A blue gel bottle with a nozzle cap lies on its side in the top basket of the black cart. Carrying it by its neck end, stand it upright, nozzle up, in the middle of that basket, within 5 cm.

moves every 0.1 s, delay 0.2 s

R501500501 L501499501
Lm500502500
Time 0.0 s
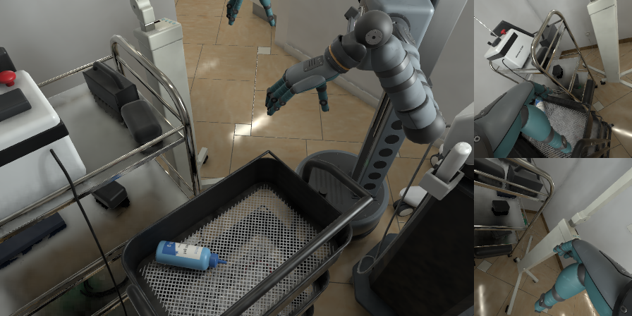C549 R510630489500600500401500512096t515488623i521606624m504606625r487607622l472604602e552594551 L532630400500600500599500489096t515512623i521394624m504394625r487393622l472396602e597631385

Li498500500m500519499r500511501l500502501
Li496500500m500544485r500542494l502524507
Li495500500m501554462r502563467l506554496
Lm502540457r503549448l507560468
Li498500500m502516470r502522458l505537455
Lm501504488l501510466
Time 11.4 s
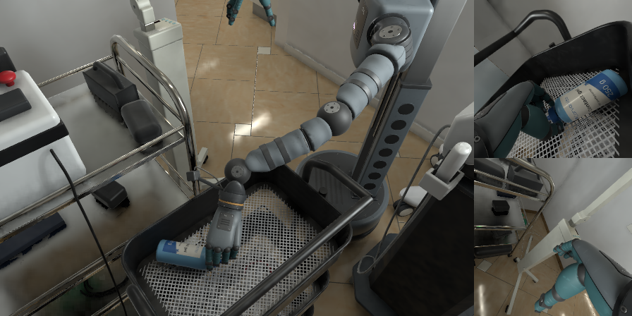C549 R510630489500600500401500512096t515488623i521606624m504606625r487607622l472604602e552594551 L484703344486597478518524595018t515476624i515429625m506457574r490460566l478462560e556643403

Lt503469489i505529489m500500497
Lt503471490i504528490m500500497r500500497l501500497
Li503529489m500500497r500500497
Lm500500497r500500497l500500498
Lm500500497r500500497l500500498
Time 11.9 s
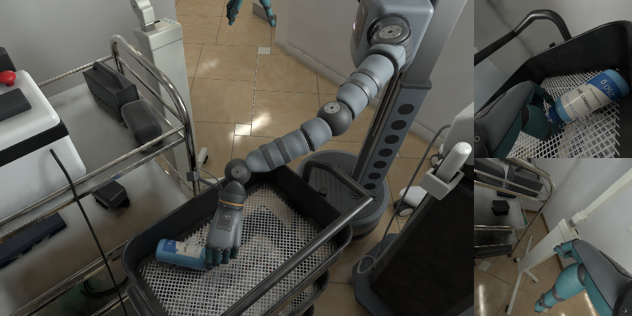C549 R510630489500600500401500512096t515488623i521606624m504606625r487607622l472604602e552594551 L484703344486597478518524595014t516473624i517431625m506457571r490460563l479461557e556643403

hold
Lt504471489m500500497r500499497l500499498
hold
Lm500500497l500499498
L503495502500501499500m500499498r500499498
L504490502501503497500
L507484503502506494500
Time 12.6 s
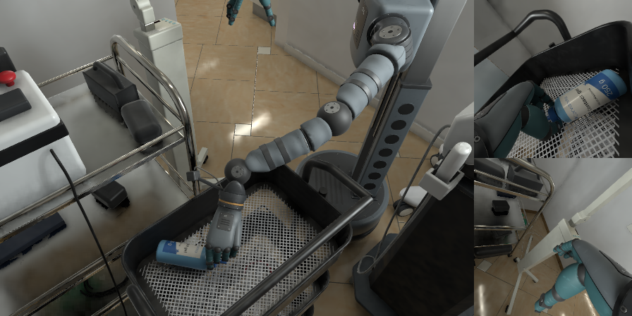C549 R510630489500600500401500512096t515488623i521606624m504606625r487607622l472604602e552594551 L483703344486597478518524595014t515473624i514431625m506456565r490459558l479460552e556643403

L510479503502508491500m500499499r499499499l500499499
L510476503502510489500
L510474503502511488500
L510474504502511487500
L510474504501511487500
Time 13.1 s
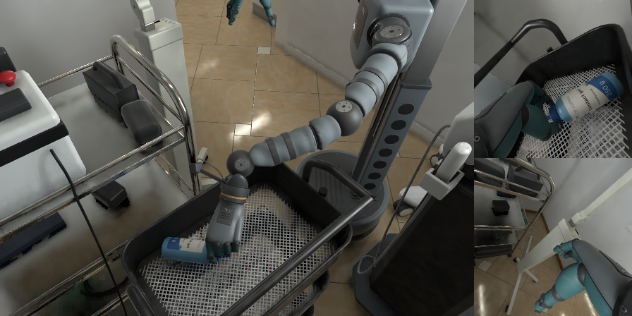C549 R510630489500600500401500512096t515488623i521606624m504606625r487607622l472604602e552594551 L487694345497598482533518593015t516473624i515431625m506455563r490458556l478459551e561638398

L509476503500511487500
L509478503500511486500
L508480505498510486500
L508482505496510486500
L507485504494510487500e495491502
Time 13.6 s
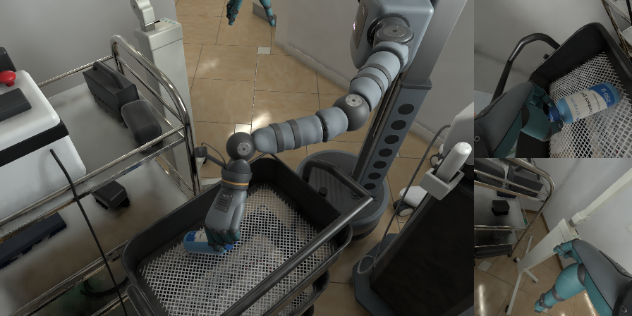C549 R510630489500600500401500512096t515488623i521606624m504606625r487607622l472604602e552594551 L492682346519597482554505584015t516473624i515431625m506455562r490458556l478458551e562632397

L507488504492510488500t501471489r500499500e499493501
L507489505492510491500
L508489505492512493500
L508490505493513494500
L507492504495513495500
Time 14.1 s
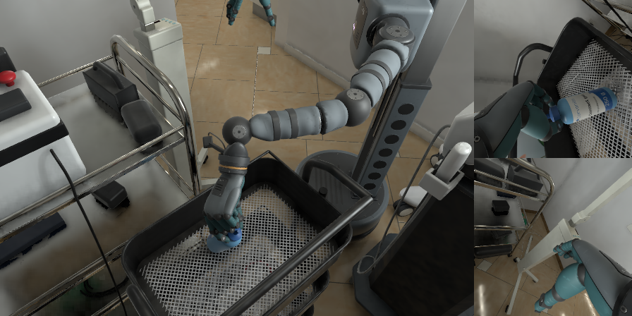C549 R510630489500600500401500512096t515488623i521606624m504606625r487607622l472604602e552594551 L496674347536587465570500571015t515473624i515431625m506455562r490457556l478458551e562628396

L506495503496511497500
L505497503497509498500
L504498503498507498500
L503498502499505499500
L502498502499503500500
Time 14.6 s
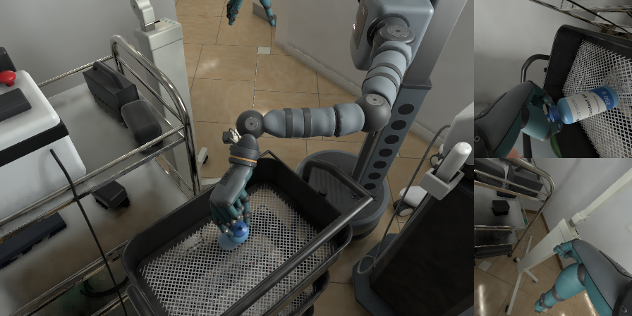C549 R510630489500600500401500512096t515488623i521606624m504606625r487607622l472604602e552594551 L499671348533579448584500554015t515473624i515431625m506455562r490457556l478458551e571628391

hold
hold
hold
hold
hold
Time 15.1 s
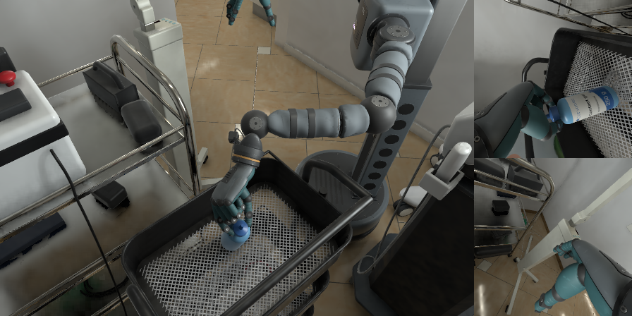C549 R510630489500600500401500512096t515488623i521606624m504606625r487607622l472604602e552594551 L499671348531578445587500549015t515473624i515431625m506455562r490457556l478458551e573628391

L500499501
hold
hold
hold
L501500502495499497500
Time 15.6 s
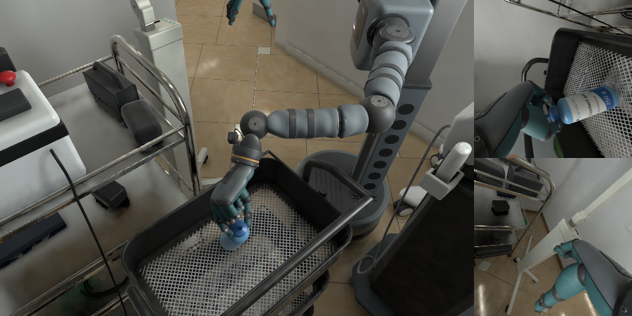C549 R510630489500600500401500512096t515488623i521606624m504606625r487607622l472604602e552594551 L499671348531578445587500550015t515473624i515431625m506455562r490457556l478458551e573628391

L500503502489497493500
L499504503487495492500
L500504503487495492500
L500505502487496492500
L500506502487496492500
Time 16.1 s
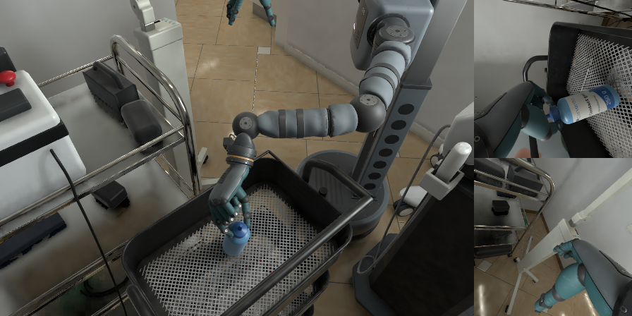C549 R510630489500600500401500512096t515488623i521606624m504606625r487607622l472604602e552594551 L499672348542565436584499554015t515473624i515431625m506455562r490457556l478458551e565630395

L500506502487495491500
L500505502489496491500
L501503502493498495500
L502501501
hold
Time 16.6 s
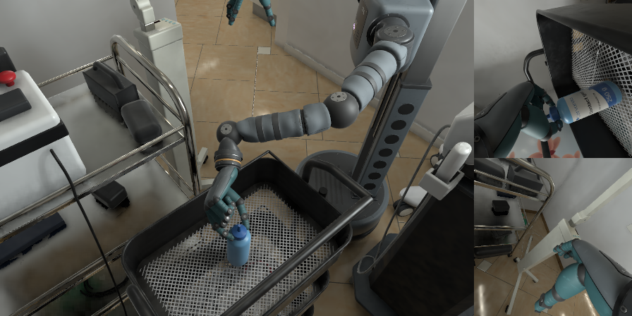C549 R510630489500600500401500512096t515488623i521606624m504606625r487607622l472604602e552594551 L498675348555543428580499560015t515473624i515431625m506455562r490457556l478458551e556634401

hold
hold
Lt501478493i504522493
Lt500492498i501508498
L502498501t500501500i499500500
L502498501t500501500i499499500
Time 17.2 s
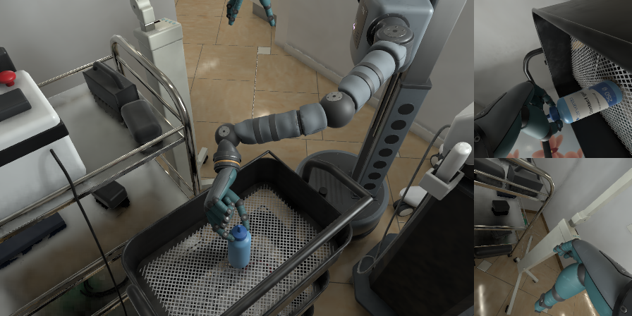C549 R510630489500600500401500512096t515488623i521606624m504606625r487607622l472604602e552594551 L499676348556540427579500561015t515473624i515431625m506455562r490457556l478458551e556635402

L502497501t500501500i500498500
L501495502t500501500i500498500
L500490504t499507500i500495500m500501502r500501501l500501501
L498484508t499514500i500489500m500501505r500501502
L498476512t500520499i500484500m500501506r500502506l500501504
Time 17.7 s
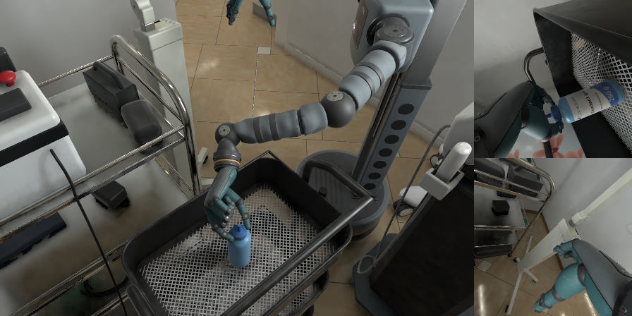C549 R510630489500600500401500512096t515488623i521606624m504606625r487607622l472604602e552594551 L499675348556541427579500561020t516476624i515428625m506455562r490457556l478458551e556634402

L499470517t500516500i500485500m500500506r500501504
L503466523t500508500i500492500m500500506r500501507l501501506
Re499501498 L506465527i500498500m500500505e501485499
L508471525r500501503l501501504
L509479521r500500502
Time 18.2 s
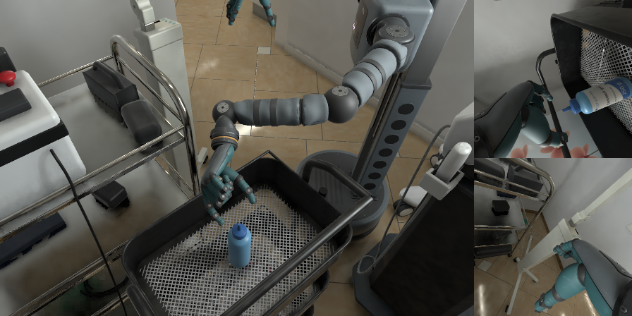C549 R510630489500600500401500512096t515488623i521606624m504606625r487607622l472604602e552594551 L498661356555541427580500560049t515497624i515409625m506456571r490459562l478460556e557629401

L506489512r500500501
hold
hold
hold
hold
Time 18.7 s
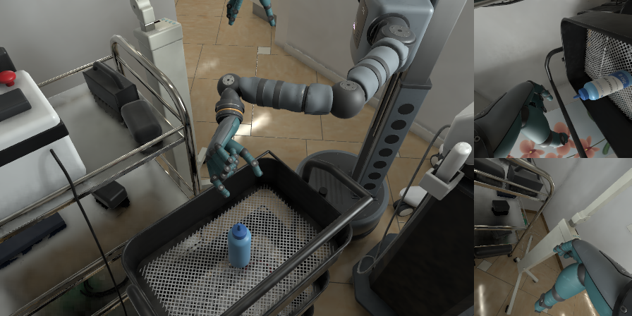C549 R510630489500600500401500512096t515488623i521606624m504606625r487607622l472604602e552594551 L500652364555541427580500561049t515497624i515410625m506456574r490460566l479461559e558625399

hold
hold
hold
hold
hold
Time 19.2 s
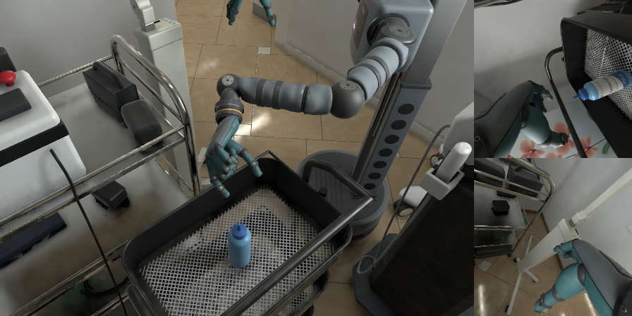C549 R510630489500600500401500512096t515488623i521606624m504606625r487607622l472604602e552594551 L500652364556541427579500561049t515497624i515410625m506456574r490460566l479461559e558625400

hold
hold
hold
hold
hold
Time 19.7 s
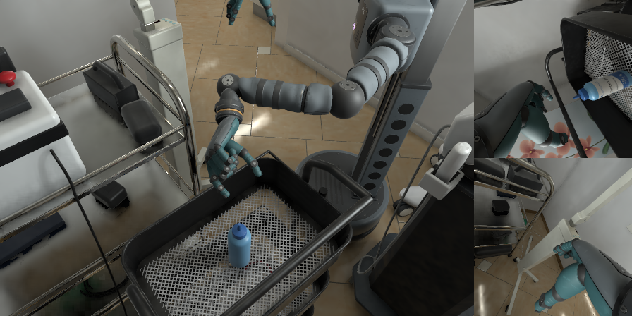C549 R510630489500600500401500512096t515488623i521606624m504606625r487607622l472604602e552594551 L500652364556541427579500561049t515497624i515410625m506456574r490460566l479461559e558625400

done
